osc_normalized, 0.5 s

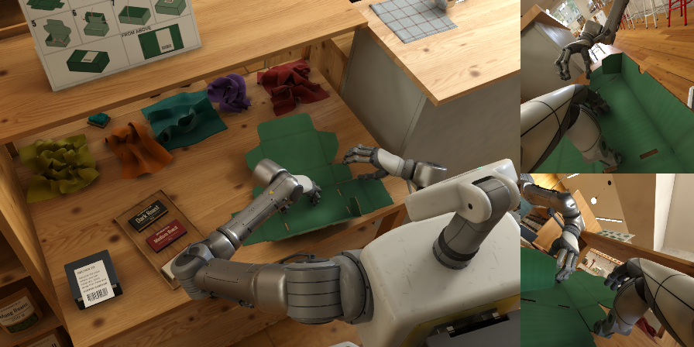R 598 -149 62, 44 60 -67, 40 54 74, 69, tips 12 8 134, 25 93 135, 6 94 135, -11 94 131. L 539 50 18, 1 -1 -100, -15 99 -1, 79, tips 11 -3 134, 25 -98 135, 6 -99 135, -11 -99 131. Base. Camera -277 500 1433, 55 -21 -81, -29 -95 5

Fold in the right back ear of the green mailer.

[0.334, -0.010, -0.084, 0.007, 0.010, -0.021, -0.34, 0.000, 0.000, 0.000, 0.000, 0.000, 0.000, 0.000, 0.000, 0.000, 0.000, 0.000, 0.000, 0.000, 0.002, 0.000, 0.000, 0.000, 0.000, -0.24, 0.000, -0.006, -0.002, 0.000, 0.000, 0.000, 0.000, 0.000, 0.000, 0.000, 0.000, 0.000, 0.000, 0.000, 0.000]
